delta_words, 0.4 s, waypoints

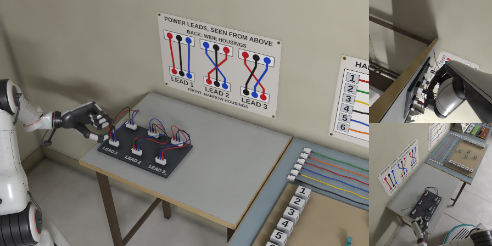R -340 1187 1371, 84 29 -46, 48 0 87, 0, tips 25 55 154, 27 75 157, 9 64 89, -14 61 79, -31 59 72. Base. Camera 2030, -4 64 77, 100 6 0

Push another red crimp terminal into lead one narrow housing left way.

R left 1 down 4 away 1 tipaway 1 open 1t504522487i503480487m500500500r500500499l501500500 B501500500
